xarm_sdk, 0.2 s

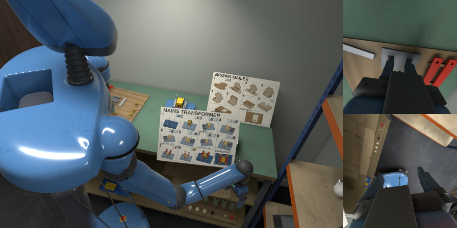R 590 -242 876, 0 0 -100, 0 -100 0, 94. L 72 829 880, 0 0 -100, 70 72 0, 32. Base. Camera 34 -693 1936, 31 69 -65, 92 -38 4
right.set_servo_cartesian([590.1, -241.7, 876.3, 180.0, 0.0, 0.0])
right.set_gripper_position(850)
left.set_servo_cartesian([72.0, 828.6, 880.5, 179.8, 0.1, 135.7])
left.set_gripper_position(286)
base.move(0.0, 0.0, 0.0)

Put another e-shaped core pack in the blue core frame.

right.set_servo_cartesian([590.2, -241.8, 876.2, 180.0, 0.0, 0.0])
left.set_servo_cartesian([72.4, 829.1, 901.6, 179.7, -0.2, 135.8])
left.set_gripper_position(2)
